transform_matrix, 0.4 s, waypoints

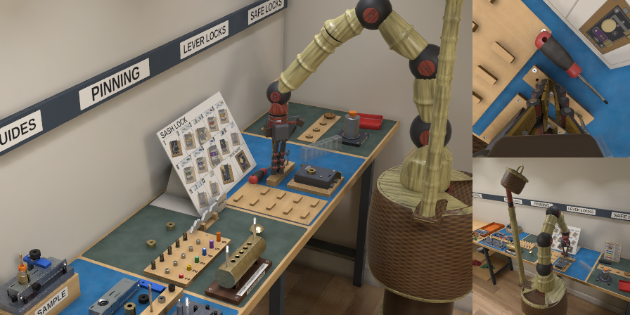R 528 82 44, 0 0 -100, 72 -70 0, 8. Base. Camera -401 2091 1137, 43 -79 -43, -88 -48 0
matrix: 0.696 0.718 0.003 0.528 0.718 -0.696 0.004 0.082 0.005 -0.001 -1.000 0.044; gripper: 0.008
base: 0.000 0.000 0.000

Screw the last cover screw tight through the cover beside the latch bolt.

matrix: 0.631 0.776 0.002 0.523 0.776 -0.631 0.003 0.082 0.004 0.000 -1.000 0.073; gripper: 0.000
